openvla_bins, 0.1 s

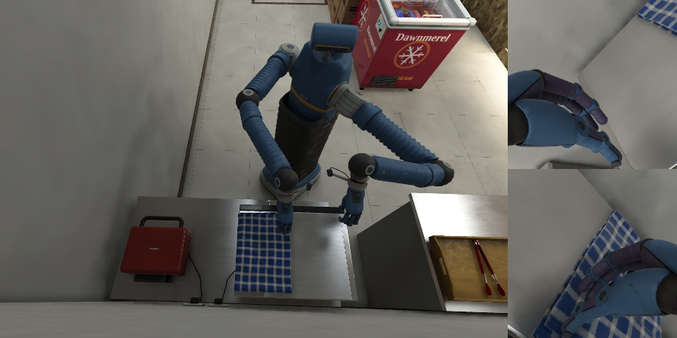R 136 225 1060, 0 45 89, -3 89 -45, 36, tips 15 16 144, 23 67 142, 6 67 142, -10 68 137. L 359 176 983, 0 48 88, 3 -87 48, 31, tips 15 -18 144, 23 -65 142, 6 -65 142, -10 -66 137. Camera 2267, 0 -48 -88

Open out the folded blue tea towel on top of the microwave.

127 130 129 128 128 128 79 128 128 128 128 128 128 128 128 128 128 128 128 128 128 128 128 128 128 68 128 128 128 128 128 128 128 128 128 128 128 128
